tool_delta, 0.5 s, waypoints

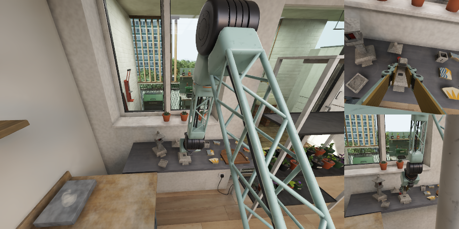R 102 641 708, -4 75 66, 100 0 6, 29. Camera 751, 0 43 90, 100 0 0

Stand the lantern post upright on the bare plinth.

R494500502500498499488
